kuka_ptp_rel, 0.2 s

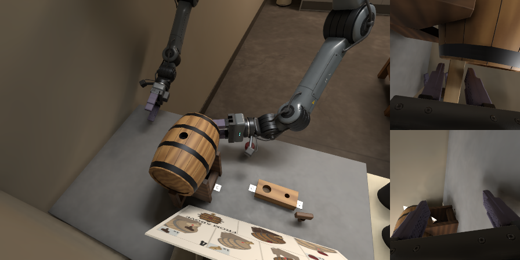R joints 2 11 -37 60 -1 19 -98, 485 -41 874, 79 55 -28, -5 -40 -92, 94. L joints -16 17 0 68 -42 40 -101, 393 221 933, 81 -59 0, 0 0 100, 38. Torso joints 655. Base. Camera 645 580 1455, -33 -56 -76, -80 59 -9

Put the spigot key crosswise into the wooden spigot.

L: PTP_REL {A1 -2.58, A2 1.49, A3 0.81, A4 0.98, A5 -0.51, A6 2.03, A7 0.10}
L: GRIP(65.5)
